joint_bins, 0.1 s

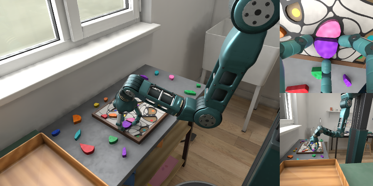R joints -21 2 109 -25 -79 -142, 431 88 816, 0 1 -100, -95 32 0, 49, tips 0 -34 153, 28 16 153, -29 16 152. Torso joints 692. Base. Camera -17 576 1447, 49 -65 -58, -80 -60 -1

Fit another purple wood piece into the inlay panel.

127 129 133 128 122 125 86 128 128 128 128 128 128 128 128 128 128 128 128 128
